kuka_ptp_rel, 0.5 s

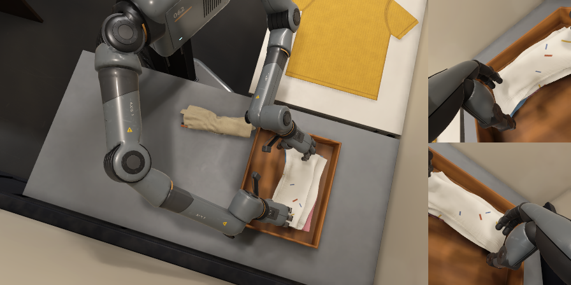R joints 66 58 -93 68 -68 21 166, 663 -202 83, -1 7 -100, 91 41 2, 50, tips 17 13 124, 27 80 124, 6 80 124, -16 80 121. L joints 35 13 -57 87 -1 -89 89, 579 -13 84, 4 -6 -100, -91 -42 -1, 74, tips 17 -1 124, 28 -92 125, 6 -92 125, -17 -92 121. Torso joints 724. Base. Camera 522 -340 1165, -14 14 -98, 71 70 0

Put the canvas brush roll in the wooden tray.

R: PTP_REL {A1 3.88, A2 14.03, A3 -4.39, A4 16.47, A5 -4.52, A6 -6.54, A7 6.97}
L: PTP_REL {A1 -1.71, A2 3.09, A3 -0.46, A4 15.73, A5 1.29, A6 -6.54, A7 -9.52}
L: GRIP(76.9)
